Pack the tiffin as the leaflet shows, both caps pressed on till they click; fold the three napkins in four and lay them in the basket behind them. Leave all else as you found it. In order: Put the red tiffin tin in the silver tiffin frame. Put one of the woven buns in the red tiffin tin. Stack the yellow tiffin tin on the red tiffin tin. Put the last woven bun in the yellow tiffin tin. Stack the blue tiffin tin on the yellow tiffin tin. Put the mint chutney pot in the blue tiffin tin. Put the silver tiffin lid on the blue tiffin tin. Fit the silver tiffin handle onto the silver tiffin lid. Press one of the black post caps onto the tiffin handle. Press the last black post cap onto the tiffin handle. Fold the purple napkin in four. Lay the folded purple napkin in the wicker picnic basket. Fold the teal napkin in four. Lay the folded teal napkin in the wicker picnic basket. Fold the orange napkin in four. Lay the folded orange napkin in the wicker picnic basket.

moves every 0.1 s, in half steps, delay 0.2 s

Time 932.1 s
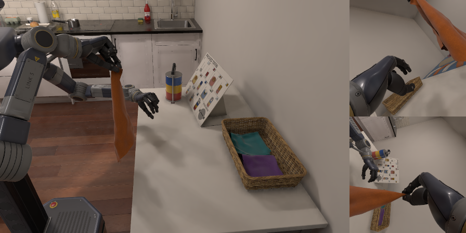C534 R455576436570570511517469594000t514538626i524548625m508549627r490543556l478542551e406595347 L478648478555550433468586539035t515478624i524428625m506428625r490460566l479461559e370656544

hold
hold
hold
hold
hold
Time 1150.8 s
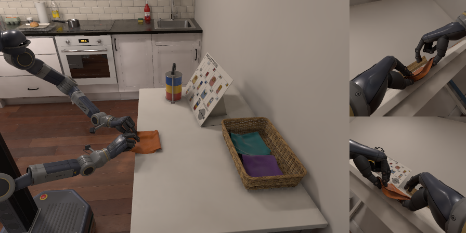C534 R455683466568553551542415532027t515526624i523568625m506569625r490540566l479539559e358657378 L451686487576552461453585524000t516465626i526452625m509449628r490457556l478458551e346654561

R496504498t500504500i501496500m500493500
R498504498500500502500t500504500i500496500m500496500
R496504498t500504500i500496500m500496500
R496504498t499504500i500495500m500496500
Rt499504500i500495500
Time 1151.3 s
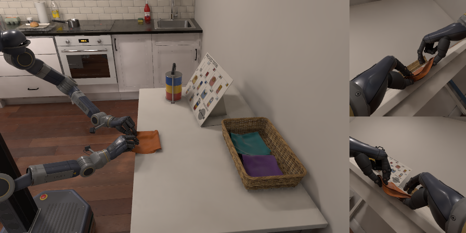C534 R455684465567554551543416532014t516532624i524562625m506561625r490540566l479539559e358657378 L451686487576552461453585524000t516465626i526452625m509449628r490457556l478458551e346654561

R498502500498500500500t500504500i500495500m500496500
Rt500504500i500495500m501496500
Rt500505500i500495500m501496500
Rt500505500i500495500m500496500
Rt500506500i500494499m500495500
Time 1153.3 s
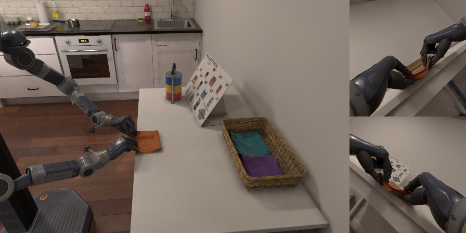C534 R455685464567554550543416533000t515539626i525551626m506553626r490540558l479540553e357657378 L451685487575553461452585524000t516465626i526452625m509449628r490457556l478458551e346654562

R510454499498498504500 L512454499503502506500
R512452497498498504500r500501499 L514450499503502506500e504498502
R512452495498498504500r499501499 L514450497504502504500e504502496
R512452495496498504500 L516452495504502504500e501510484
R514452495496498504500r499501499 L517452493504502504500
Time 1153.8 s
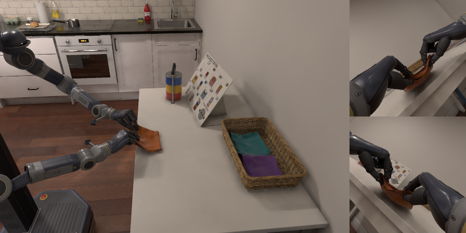C534 R458675464565557550545418535000t515539626i525551626m506553626r490542557l478542551e359655375 L454675486572558461449582527000t516465626i526452625m509449627r490457556l478458551e346654563

R515454493498498504500 L517450491502502504500
R517454491498498504500 L517450491502502504500
R517454491496498504500r500501500 L517454491504502504500
R517452491496498504500 L519456494504502504500
R517454491498498504500 L520454496
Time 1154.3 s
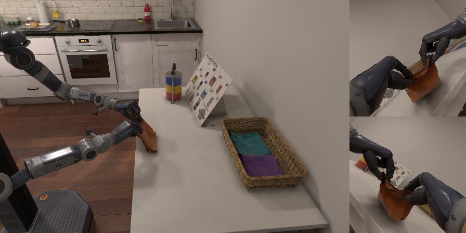C534 R463662462561561550548421538000t515539626i525551626m506553626r489543556l478542551e363650373 L460662485568562461446578530000t516465626i526452625m509449627r490457556l478458551e344662551

R517454493498498504500 L520452496502500502500
R517454491498498502500 L519452492502502502500
R517454489498498502500 L517454489500502502500
R517456489 L519454492
R517456489498498502500 L519454490502502502500
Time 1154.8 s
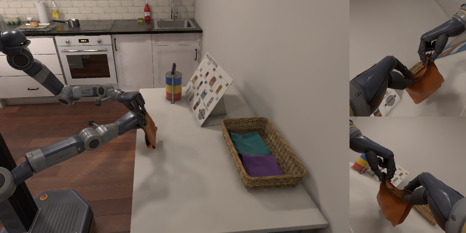C534 R468650460558565549550424542000t515539626i525552626m506553626r490543556l478542551e371640368 L465650482565566462444576533000t516465626i526452625m509449627r490457556l478458551e352661544

R517456487 L519456488
R519456488498498502500 L519456488502502502500
R519456488 L519456488
R517456487 L519456490
R513462487500498502500 L515462489502502500500
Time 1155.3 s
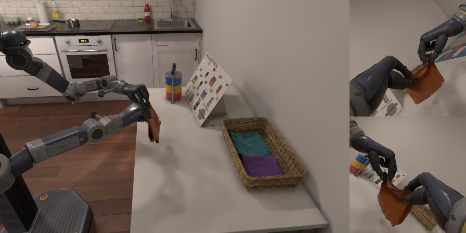C534 R473639457556567549550426544000t515539626i525552626m506552626r490543556l478542551e379622363 L471639479563567461442574535000t516465626i526452625m509449627r490457556l478458551e363655544

R511470491498498502500e520396504 L511470491
R507478495e513436507 L506480497
R502488498 L504488498500500502500
hold
R498498500
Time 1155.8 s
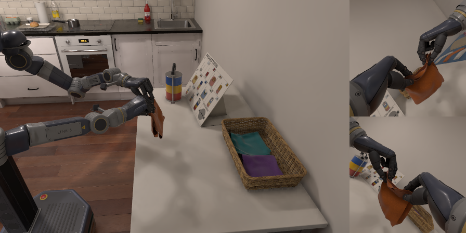C534 R478630454555568549551427545000t515539626i525552626m506552626r490543556l478542551e383598362 L476630476562568461442573537000t516465626i526452625m509449627r490457556l478458551e370649543

hold
hold
hold
hold
R496500502
R494500503
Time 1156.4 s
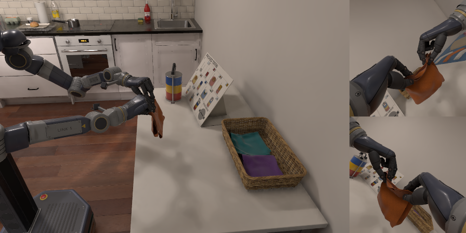C534 R478629453555568549551427545000t515539626i525552626m506552626r490543556l478542551e384597363 L476629476561569461442573536000t516465626i526452625m509449627r490457556l478458551e371649543

hold
hold
hold
R498498502
hold
B501499500
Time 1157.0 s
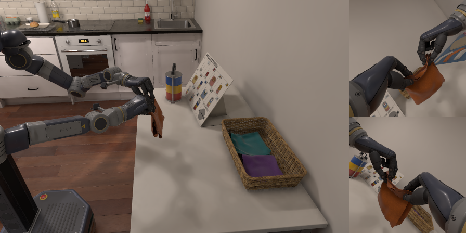C534 R478629454555568549551427545000t515539626i525552626m506552626r490543556l478542551e383598362 L476630476561569461442573536000t516465626i526452625m509449627r490457556l478458551e371649543

B505498500
B512496500
B519493500
B524490500
B530488500
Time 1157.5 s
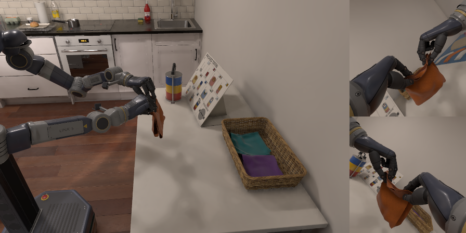C534 R481629453555568549551427545000t515539626i525552626m506552626r490543556l478542551e386598362 L479629475561569461442573536000t516465626i526452625m509449627r490457556l478458551e373648542

B535486500
B540484500
B543482500
B547481499
B550480499
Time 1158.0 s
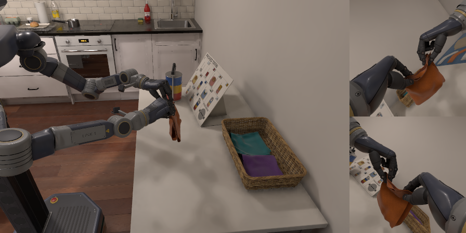C534 R500629447555568549551427545000t515539626i525552626m506553626r490543556l478542551e404597357 L499629469561569461442573536000t516465626i526452625m509449627r490457556l478458551e391648536

B553478500
B555478500
B555478500
B555477499
B555477500
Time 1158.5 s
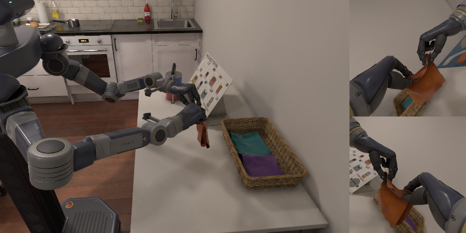C534 R530629437555568549551427545000t515539626i525552626m506553626r490543556l478542551e432597348 L528630460561569461442573537000t516465626i526452625m509449627r490457556l478458551e420648527

B554478500
B552479500
B550480499
B546482500
B542483500
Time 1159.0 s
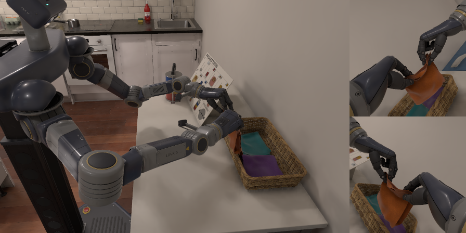C534 R561630427555568549551427545000t515539626i525552626m506552626r490543556l478542551e463598338 L559630450561569461442572537000t516465626i526452625m509449627r490457556l478458551e451649518

B538484500
B533486500
B528489500
B522492499
B516494500
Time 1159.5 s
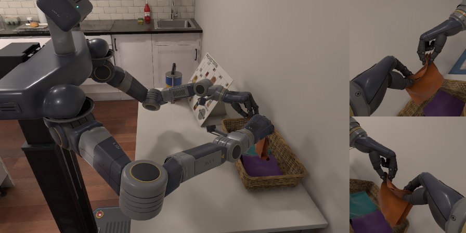C534 R582630420555568549551427545000t515539626i525552626m506552626r490543556l478542551e486598330 L581630443561569461442572537000t516465626i526452625m509449627r490457556l478458551e474649510

B510496500
hold
hold
hold
hold
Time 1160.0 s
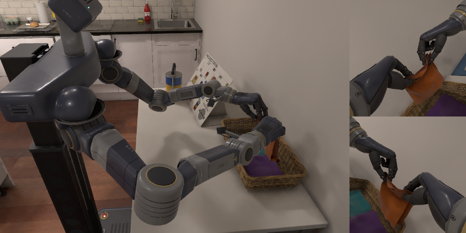C534 R589630418555568549551427545000t515539626i525552626m506552626r490543556l478542551e494598328 L587630441561569461442572537000t516465626i526452625m509449627r490457556l478458551e482649508

hold
hold
hold
hold
hold
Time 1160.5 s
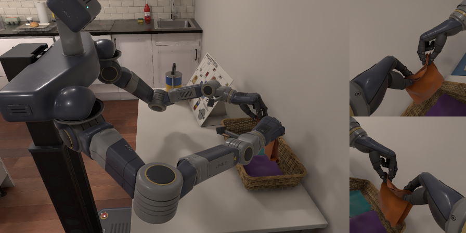C534 R589630419555568549551427545000t515539626i525552626m506553626r490543556l478542551e494597328 L587630441561569461442572537000t516465626i526452625m509449627r490457556l478458551e482648508

hold
hold
hold
hold
hold
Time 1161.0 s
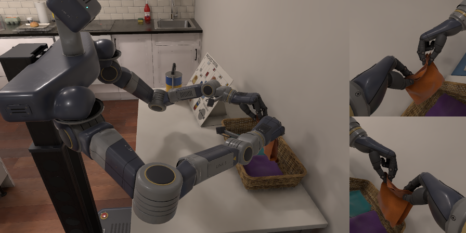C534 R588629419555568549551427545000t515539626i525552626m506552626r490543556l478542551e494598328 L587630441561569461442573537000t516465626i526452625m509449627r490457556l478458551e482649508

R500498502 L500498502
R504500502 L502500502
R512504505 L506504502
R518508505502500498500 L512508505
R526512506502498496500 L516512505502500502500
R530514506 L520514506502502502500
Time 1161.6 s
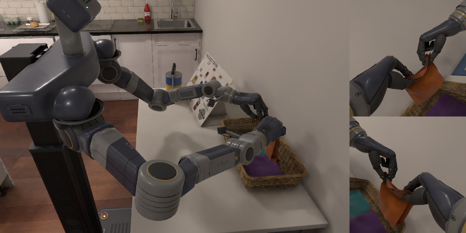C534 R590630419555568549551427545000t515539626i525552626m506553626r490543556l478542551e495596329 L588630441561569461442573537000t516465626i526452625m509449627r490457556l478458551e482648508

R532514507502498498500 L520516506
R530518506 L519518508
R528520504502500496500 L518518505502500500500
R526520502502500496500 L516518505
R524522502 L516520503502500502500
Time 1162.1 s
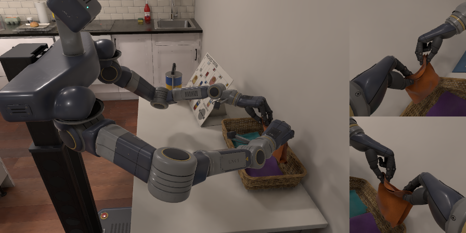C534 R599634421555566551549425544000t515539626i525552626m506553626r490543556l478542551e501594337 L594635442560570461441572538000t516465626i526452625m509449627r490457556l478458551e484645509

R524524502500500498500 L516520503
R522526502502500496500 L514522503
R522528502 L512524503502500502500
R520530500 L512524503
R518530500500502498500e517524536 L512524503502500502500
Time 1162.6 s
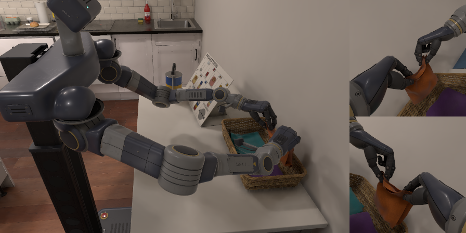C534 R606641422556563553546423543000t515539626i525552626m506552626r490543556l478542551e506599345 L599641443559571462440570539000t516465626i526451625m509449627r490457556l478458551e487643508

R514526497502502496500e515522533 L508522503
R510522497e508522525 L504518502
R506514497 L502512502500500502500
R504508496 L498506502
hold
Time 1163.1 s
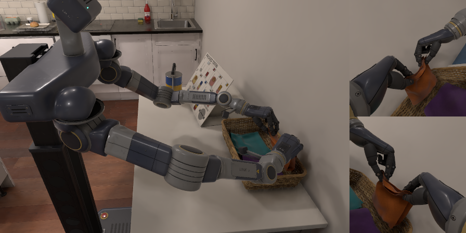C534 R611649422558562554545421542000t515539626i525552626m506552626r490543556l478542551e509605352 L603648443558572463439569540000t516465626i526451625m509449627r490457556l478458551e488643505

hold
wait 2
R498500496 L494500501
R497502494 L492502501502502500500
R495506494498500500500 L490508499
R493510493496500502500 L486512497502500502500
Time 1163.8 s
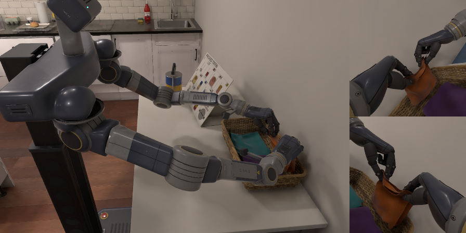C534 R612650422558562554545421542000t515539626i525552626m506552626r490543556l478542551e509606353 L603649443557573463439568539000t516465626i526451625m509449627r490457556l478458551e488642505

R491516491496502504500 L484516495502500504500
R489518491496502504500 L482520495504502504500
R489520493491502507500 L482522496505502508500
R486522495487502511500 L484520499507500513500
R484520495487502513500 L484518501509500513500e507488509
